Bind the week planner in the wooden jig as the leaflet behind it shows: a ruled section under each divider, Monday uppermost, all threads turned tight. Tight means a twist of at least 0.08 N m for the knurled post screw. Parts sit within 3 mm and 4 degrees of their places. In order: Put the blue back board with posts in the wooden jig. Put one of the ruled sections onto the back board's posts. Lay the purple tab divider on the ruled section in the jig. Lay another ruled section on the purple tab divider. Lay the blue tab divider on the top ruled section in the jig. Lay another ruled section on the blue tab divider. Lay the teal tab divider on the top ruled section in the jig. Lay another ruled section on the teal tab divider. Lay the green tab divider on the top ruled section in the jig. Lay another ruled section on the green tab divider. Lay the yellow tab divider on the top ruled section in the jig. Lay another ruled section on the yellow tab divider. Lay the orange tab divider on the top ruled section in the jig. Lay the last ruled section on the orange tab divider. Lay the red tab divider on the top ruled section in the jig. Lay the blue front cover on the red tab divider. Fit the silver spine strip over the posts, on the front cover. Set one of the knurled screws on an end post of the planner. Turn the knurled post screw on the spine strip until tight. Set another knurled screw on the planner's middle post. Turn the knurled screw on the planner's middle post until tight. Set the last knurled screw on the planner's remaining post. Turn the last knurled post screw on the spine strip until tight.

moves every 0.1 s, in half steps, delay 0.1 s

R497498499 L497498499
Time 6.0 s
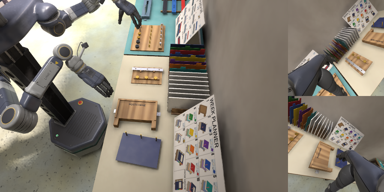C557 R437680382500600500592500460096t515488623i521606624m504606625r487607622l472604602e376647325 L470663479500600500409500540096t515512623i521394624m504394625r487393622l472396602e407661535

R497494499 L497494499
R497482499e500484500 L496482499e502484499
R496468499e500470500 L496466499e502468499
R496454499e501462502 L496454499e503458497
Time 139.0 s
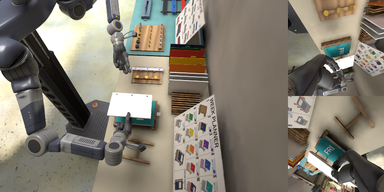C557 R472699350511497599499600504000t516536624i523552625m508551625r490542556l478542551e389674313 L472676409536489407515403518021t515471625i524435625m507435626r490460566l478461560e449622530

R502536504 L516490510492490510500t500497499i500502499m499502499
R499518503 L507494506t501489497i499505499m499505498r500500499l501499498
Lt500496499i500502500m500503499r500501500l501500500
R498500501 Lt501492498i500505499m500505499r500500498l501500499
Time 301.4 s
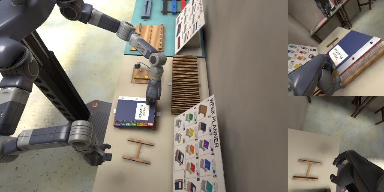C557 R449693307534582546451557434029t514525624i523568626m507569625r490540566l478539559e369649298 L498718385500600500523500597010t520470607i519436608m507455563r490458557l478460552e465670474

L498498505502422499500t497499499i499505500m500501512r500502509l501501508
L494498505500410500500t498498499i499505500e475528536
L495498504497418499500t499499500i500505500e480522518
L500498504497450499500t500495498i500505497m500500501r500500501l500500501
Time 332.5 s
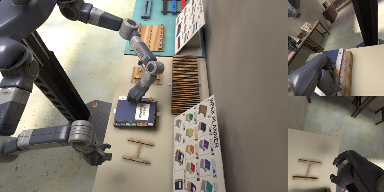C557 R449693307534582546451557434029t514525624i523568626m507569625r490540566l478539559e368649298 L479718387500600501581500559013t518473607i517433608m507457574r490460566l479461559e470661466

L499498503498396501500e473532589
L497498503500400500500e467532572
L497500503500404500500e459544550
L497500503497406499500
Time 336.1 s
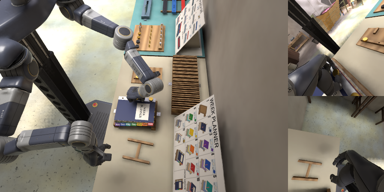C557 R449693307534582546451558434029t514525624i523568626m507569625r490540566l478539559e368649298 L478718387500600501593500462011t519471606i518435608m507455563r490458556l478458551e466650436

L499498503498394501500t500502500
L497498503500394500500e515540614
L499498503500394500500
L499498503497394499500i500499500m500500502r500500501l500501501e490542612
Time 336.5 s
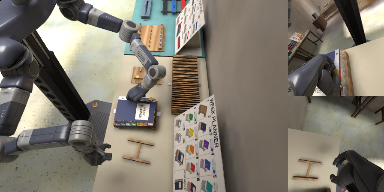C557 R449693307534582546451557434029t514525624i523568626m507569625r490540566l478539559e368650298 L479718387500600501592499538015t518474606i517433608m507455563r490458556l478458551e471658458

L499498503497394499500
L497498503498396501500r500500501
L497498503498400501500t499500500m500501503r500501502l501501502
L497498503498404501500m500501505r500500504l501502503e458544552
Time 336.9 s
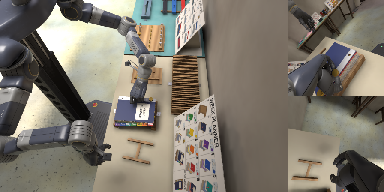C557 R449693307534582546451557434029t514525624i523568626m507569625r490540566l478539559e368649298 L479718387500600501538499593015t518474606i517432608m507455565r490458557l478459552e467667480

L497498503498406501500m500500506r500501503l501501505
L499498503500406500500m500500506
L499500503500406500500r500500502l500500503
L499500503499404498500m500500503r500500502
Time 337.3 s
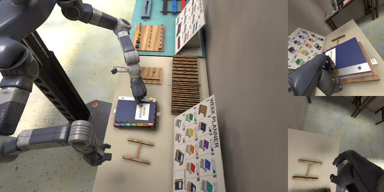C557 R449693307534582546451557434029t514525624i523568626m507569625r490540566l478539559e368649298 L479718388499600500469500595015t517474606i517432608m507456572r490459561l479460557e458676489

L499500503502400499500l500500502
L499500503502396499500t500495500i500505500r500501504
L497500503502394499500e487522418
L497500503502404499500i501505500
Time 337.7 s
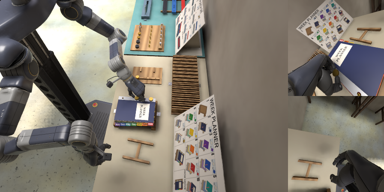C557 R449693307534582546451557434029t514525624i523568626m507569625r490540566l478539559e368649298 L479718388499600499412500548011t517471606i517434608m507456574r490460565l478461559e450686480

L497500503502442499500t500501500i500501500
L498502505t500497498i501506497m500500499r500500499l500500499
L498502505502496499500t501491495i502511494m500500497r500500497l500500497
Lt501491496l501500497
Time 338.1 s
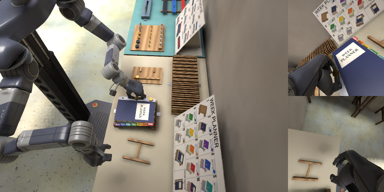C557 R449693307534582546451557434029t514525624i523568626m507569625r490540566l478539559e368649298 L479718388500600499401500514009t517470606i518436608m507456574r490460565l478461559e449687469

L498500505t501490496i502511494m500500497r500500497
L498500505503510501500t501489495i502513493m500500497r500500497l501499498
L500500504503548501500t501488495m500500497l500499498e504498542
L500502504500588500500m500500497r500500497l500500498
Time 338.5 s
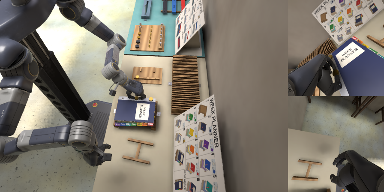C557 R449693307534582546451558434029t514525624i523568626m507569625r490540566l478539559e368649298 L479718388500600500402500521008t518470606i518436608m507456569r491460561l479460555e449687469

L500502504500604500500t500489495m500500497r500500497l500500498e512482583
L499502503500606500500m500500497l500499498
L499502503500602500500
L499502503500598500500i502512494m500500497r499499498l500499498
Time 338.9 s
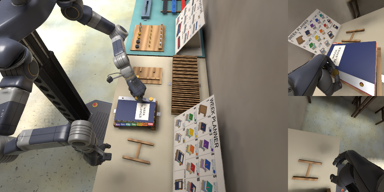C557 R449693307534582546451557434029t514525624i523568626m507569625r490540566l478539559e368649298 L479718388499600500443499582008t518470606i518436608m507456566r491460558l479459553e452683484

L499504503500594500500t500490495
L499504503500594500500m500499498r500499499
L499502503500596500500r500498499
L499502503498598501500
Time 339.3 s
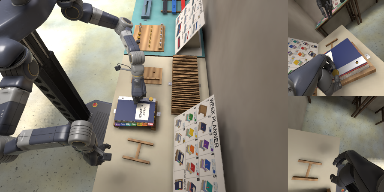C557 R449693307534582546451557434029t514525624i523568626m507569625r490540566l478539559e368649298 L479718388500600501510499600009t518470606i518436608m507455563r490459557l478458551e461673487

L498502501498602501500
L498502501500604500500
L498502501501606502500e529452396
L498502501501608502500
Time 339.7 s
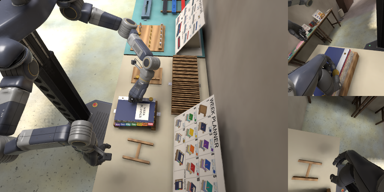C557 R449693307534582546451557434029t514525624i523568626m507569625r490540566l478539559e368649298 L479718387500600500575499566009t518470606i518436608m507455563r490458556l478458551e468665474

L497502499500608500500
L496502500500606500500
L496502500500606500500e477454383
L496502502500606500500
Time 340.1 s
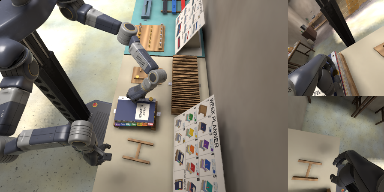C557 R449693307534582546451557434029t514525624i523568626m507569625r490540566l478539559e368650298 L478718387500600500600500493009t518470606i518436607m507455563r490458556l478458551e470656450

L494500501501584502500t500495498i501506498
L496500500501542502500t500500501i500501500
L496500502500490500500t500502500i500499500
L496502502499438498500t499503500i500497500
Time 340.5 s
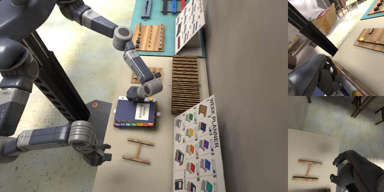C557 R449693307534582546451557434029t514525624i523568626m507569625r490540566l478539559e368649298 L478718387500600500586500450009t519470606i518436608m507455563r490458556l478458551e465650434

L496502502498404501500t499503500e529526583
L499498503498394501500
L500496504498394501500
L499498503498396501500i500499500m500500501r500500501l500500501e502544614
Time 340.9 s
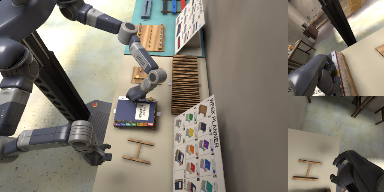C557 R449693307534582546451557434029t514525624i523568626m507569625r490540566l478539559e368649298 L478718387501600500599499516014t518473606i518433608m507455563r490458556l478458551e470655451

L499498503498394501500m500501505r500500503l500501503
L499498503498394501500m500501506r500501503
L499498503498398501500m500500506r500502507l501502505e472536592
L499498503498402501500m500500506r500501505l500501503
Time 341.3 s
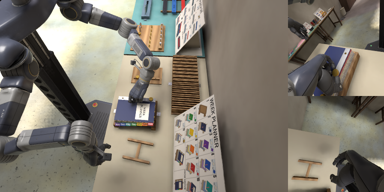C557 R449693307534582546451558434029t514525624i523568626m507569625r490540566l478539559e368650298 L479718387500600501558499581014t518473606i518433608m507456568r490459559l478460554e468666475

L497498503500404500500m500500505l500500503
L497498503500408500500r500500502l500500502
L496498502497412499500r500500502
L496500502497412499500l500500502
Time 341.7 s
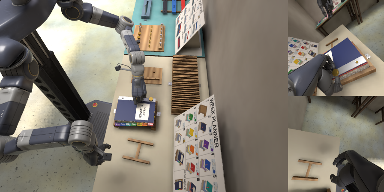C557 R449693307534582546451557434029t514525624i523568626m507569625r490540566l478539559e368649298 L479718388500600501492499600014t518473606i518433608m507456574r490460564l478460558e462671488

L499500503500410500500r500500501
L499498503500404500500l501500501e469546461
L499498503502398499500t500499500i500501500
L499500503502396499500t500495500i500505500e482532422
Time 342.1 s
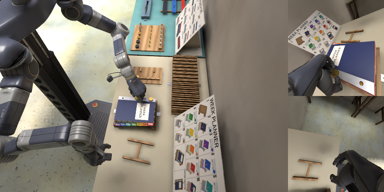C557 R449693307534582546451557434029t514525624i523568626m507569625r490540566l478539559e368649298 L478718388499600499430500571014t518473606i518433608m507456574r490460566l479460559e454681486

L499502503502394499500
L498502505502420499500i500505500
L498502505502462499500t500499499i500502499
L498502505503518501500t501494497i502508496m500500498r500500498l500500498e507494515
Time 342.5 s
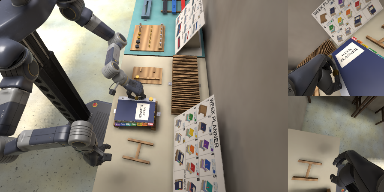C557 R449693307534582546451557435029t514525624i523568626m507569625r490540566l478539559e368650298 L479718388500600499401500515009t517470607i518436608m507456574r490460566l479460559e451686470

L498502505503570501500t502488494i503513493m500500497r500500497
L500500504502598499500t501487494i503514493m500500497l500500497e511482581
L499502503500606500500t501486494i502515493m500500497r500500497
L498502501500604500500m500500497r500500497l501499498e534454564
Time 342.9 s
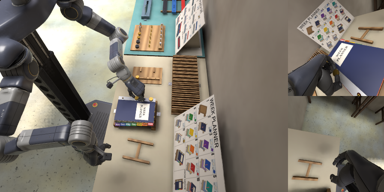C557 R449693307534582546451557434029t514525624i523568626m507569625r490540566l478539559e368649298 L479718388500600500422500562008t519469606i519437608m507456571r490460563l479460557e452684479

L496502502500600500500t500487494i501514493m500500497r500500497l501499498
L497504503500596500500t500488494m500500497r500500497l500499498
L499504503500592500500t500489495i502513494m500500497l500500498
L499504503500590500500m500500497r500499497l500500498
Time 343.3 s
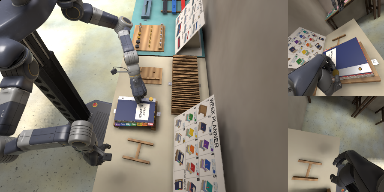C557 R449693307534582546451557434029t514525624i523568626m507569625r490540566l478539559e368650298 L479718388500600500484500599008t518469606i518436608m507456567r490460559l479459554e460673489

L499502503500592500500i502512494m500500497l500500498
L499502503501594502500t500490495m500499498
L498502501501600502500t500490496r499499499l500499499
L498502501500604500500m500499499l500499499
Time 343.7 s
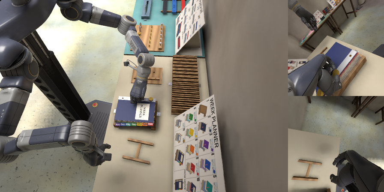C557 R449693307534582546451557434029t514525624i523568626m507569625r490540566l478539559e368650298 L479718387500600501550499587008t518470606i518437608m507455563r490459557l478459552e467666482

L498502501498606501500r499499499e521458391
L496502502501606502500r500499499
L496502502501596502500
L496502502500582500500
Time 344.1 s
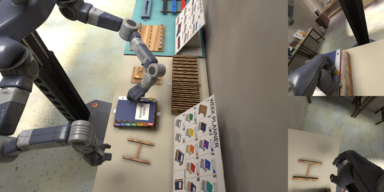C557 R449693307534582546451557434029t514525624i523568626m507569625r490540566l478539559e368649298 L479718387500600500596500527009t518470606i518437608m507455563r490458556l478458551e471658460

L496500502500572500500
L496500502500570500500
L496502502501572502500e474472424
L496500502501570502500
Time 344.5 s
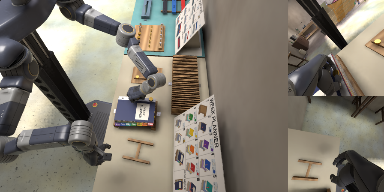C557 R449693307534582546451557434029t514525624i523568626m507569625r490540566l478539559e368649298 L478718387500600500596500473009t519470606i518437608m507455563r490457556l478458551e468652443

L496500502500548500500
hold
hold
hold
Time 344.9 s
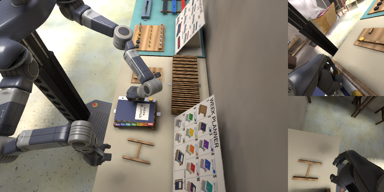C557 R449693307534582546451557434029t514525624i523568626m507569625r490540566l478539559e368649298 L478718387500600500586500448009t520470606i518437608m507455563r490457556l478458551e466649435

hold
Lt497492496i502510495
L496500502500496500500t499496498i501504498
L496502502500458500500t500501500i500499500
L496502502500414500500t500502500i500498500
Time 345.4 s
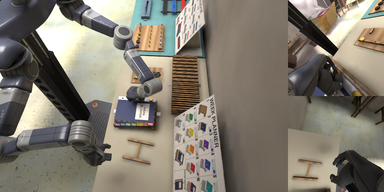C557 R449693307534582546451557434029t514525624i523568626m507569625r490540566l478539559e368649298 L478718387501600500588499453009t520470606i518437608m507455563r490457556l478458551e466649435

L499500503499394503500t500504501i499497500e529532597
L498498505499392503500t498496499i500503499m499502511r500502510l501503508
L497498503498390501500t499487495i502512495m500502509r500502508l501502507e509540621
L498496501498398501500t500480491i503518491m500501504r500500503l500501503
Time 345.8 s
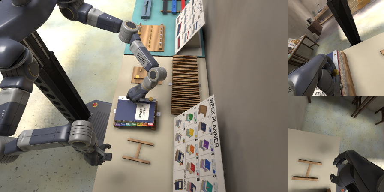C557 R449693307534582546451557434029t514525624i523568626m507569625r490540566l478539559e368650298 L479719387500600501596499527009t519470606i518436607m506457569r490459561l479461555e471656454

L498496501498434501500t502479490i504519489m500500497r500500497l500500498
L497496499498474501500r500500497l501499498
Lt506479489m500500497r500500497l501499498
L499496498498504501500m500500497l501499498
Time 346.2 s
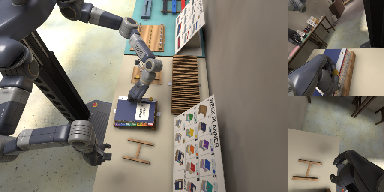C557 R449693307534582546451557434029t514525624i523568626m507569625r490540566l478539559e368649298 L478718388500600501578500563008t514469607i518437608m506457568r490459560l479460555e470662470

L497498499498526501500m500500497r500499497l500500498
L497498499500550500500
L496498500500562500500m500499498r500499498l500499498
L496498502500564500500e502468427
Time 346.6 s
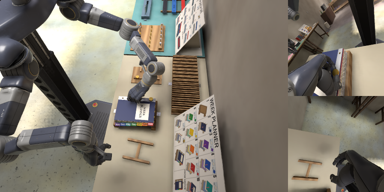C557 R449693307534582546451557434029t514525624i523568626m507569625r490540566l478539559e368649298 L479718387500600500591500542008t519469607i518436608m506457565r490458557l479460553e471660464

L495498503500562500500
L494498505500558500500m500499499r499499499l500499499
L494498505500538500500
hold
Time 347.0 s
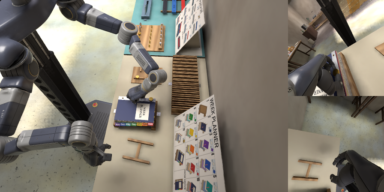C557 R449693307534582546451557434029t514525624i523568626m507569625r490540566l478539559e368649298 L479718387500600500600500500008t523469607i518437608m506455563r490457556l478458551e470654450

hold
L495498504501524502500
L495498504501544502500
L495498504500534500500
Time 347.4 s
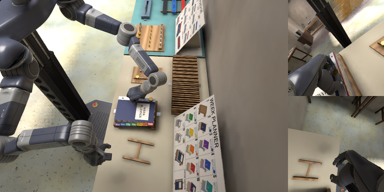C557 R449693307534582546451557434029t514525624i523568626m507569625r490540566l478539559e368649298 L478718387499600500599501487008t524468607i518437608m506455563r490457556l478458551e469653446

hold
Lt495481488i504519488
hold
hold
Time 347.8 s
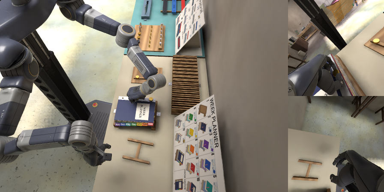C557 R449693307534582546451557434029t514525624i523568626m507569625r490540566l478539559e368649298 L478718387500600500597500477007t525468607i518437608m506455563r490457556l478458551e468652442

hold
L497498503500524500500
L495498504500544500500
L496498502502534499500t494481488
hold
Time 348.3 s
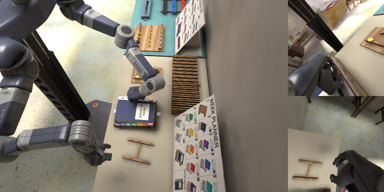C557 R449693307534582546451557434029t514525624i523568626m507569625r490540566l478539559e368649298 L478718387499600500593500462007t525468607i518437608m506455563r490457556l478458551e466651438

hold
Lt495486493i503514492
Lt498495498i501505498
Lt500501500i499499500
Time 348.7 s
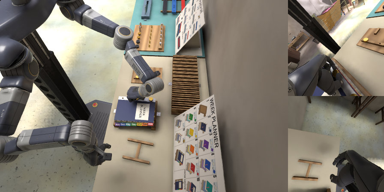C557 R449693307534582546451557434029t514525624i523568626m507569625r490540566l478539559e368649298 L478718388500600501590501457006t525467607i519437608m506455563r490457556l478458551e466650436

L496498500497494499500t500503500i499498500
L496500500497460499500t500504501i499496500e517506536
L498500501500422500500t499504500i499496500
L500500504500402500500
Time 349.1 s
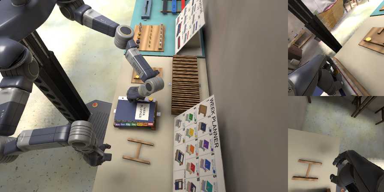C557 R449693307534582546451558435029t514525624i523568626m507569625r490540566l478539559e368649298 L478718387500600500595500468010t525470607i518435608m506455563r490457556l478458551e467651439

L501498506498400501500t493498499i500505500m500502512r500503510l501503509e519536608
L501498506498400501500t493498499i500505500
L499498503498406501500i501505500
L498498501498440501500t499497498i501503498m500499502
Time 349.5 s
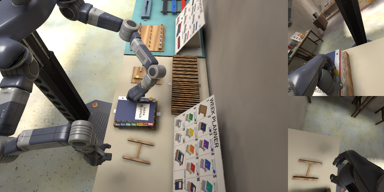C557 R449693307534582546451557434029t514525624i523568626m507569625r490540566l478539559e368649298 L478718387500600501592500539009t519471607i518436608m506457572r490460564l479461558e471658462

L500498500498478501500t502488495i502510494m500499498r500499498l500500498e499504522
Lt502484493i502513492m500500497r500500497
L499498503499504498500t502487495i502511495m500500497l501500497
L498498501499524498500t502485493i502513493m500500497r500500497l501499497
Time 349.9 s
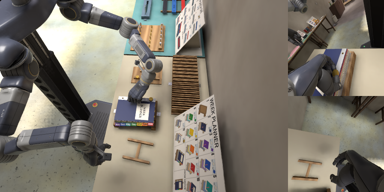C557 R449693307534582546451557434029t514525624i523568626m507569625r490540566l478539559e368650298 L478718387499600500578500562008t517470606i518437608m506456572r490460564l479461558e470662470

L498498501500544500500t503483492i503515492m500500497
L498498501500552500500t501488494i502511494m500500497r500500497l500500498
L496498502500554500500m500500497r500499497l500500498
L497498503500556500500t498486494i502513493m500500497l500500498
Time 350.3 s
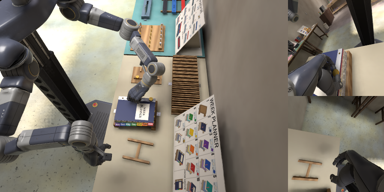C557 R449693307534582546451557434029t514525624i523568626m507569625r490540566l478539559e368650298 L479718387500600500592500540008t521469606i518437608m506456568r490460561l479460555e471659462

L497498503500552500500t497484492i503515491m500500497r500499497l500499498
L496498502500532500500t498483491i504517490m500500497l500499498e497480460
Lt497481489i504519488m500499498r500499498
Lm500499498l500499499
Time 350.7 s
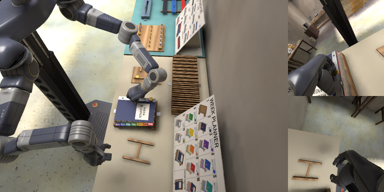C557 R449693307534582546451557434029t514525624i523568626m507569625r490540566l478539559e368649298 L478718387500600500600500507007t523469606i518437608m506456565r490459557l478459552e470655451

Lr500498499l500499499
hold
hold
L498500501500524500500
L496500502500544500500
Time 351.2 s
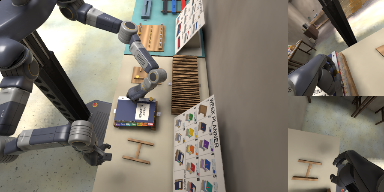C557 R449693307534582546451557434029t514525624i523568626m507569625r490540566l478539559e368649298 L478718387500600500600500506007t524468607i518437608m506455563r490457556l478458551e471654451

L496498502500532500500
L498498501500512500500t494482489
hold
Lt493483490i503518489
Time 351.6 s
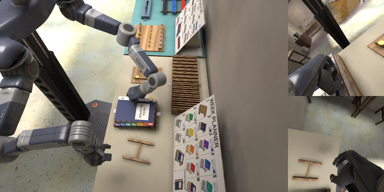C557 R449693307534582546451557434029t514525624i523568626m507569625r490540566l478539559e368650298 L478718387499600500599501486006t525468606i518438608m506455563r490457556l478458551e469653444

hold
hold
L498500501500512500500
L498500501500520500500t493484490i502516489
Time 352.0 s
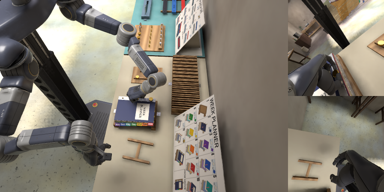C557 R449693307534582546451557434029t514525624i523568626m507569625r490540566l478539559e368649298 L478718387499600500599501486006t525468607i520438608m506455563r490457556l478458551e469652444

L498500496499514498500
Lt495486491i503516490
L497498493
hold
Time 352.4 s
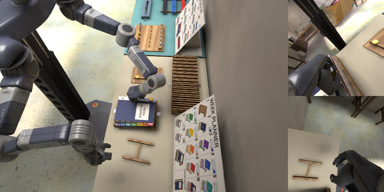C557 R449693307534582546451557434029t514525624i523568626m507569625r490540566l478539559e368649298 L478718388500600501597500476005t523467606i518438608m506455563r490457556l478458551e468652442

hold
Lt497493496i502509495
Lt500501500i500501500
Lt500502500i500499500
Lt499503501i499497500
Lt498504500i499496499
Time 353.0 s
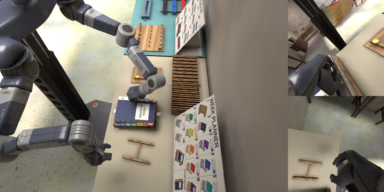C557 R449693307534582546451557434029t514525624i523568626m507569625r490540566l478539559e368649298 L478718387500600500597500476008t524469607i518437608m506455563r490457556l478458551e468652442

Lt497507501i499493500m500501503r500501502l500501501
Lt496508501i499494500m500501506r500503503l501502505
Lt496504500i500497500m500500506r500501505l500501503
Lt497501499m500500506r500501503l501502504
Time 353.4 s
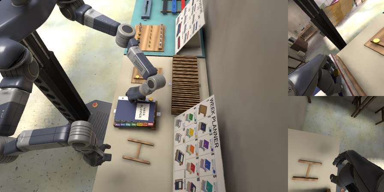C557 R449693307534582546451557435029t514525624i523568626m507569625r490540566l478539559e368649298 L478718387500600500597500476019t520477608i517430608m506456567r490459558l478460554e468652441

Lt498499499m500500506r500500502l501502503
Lr500500502l501501503
Lr500500502
Lr500500502l500500502
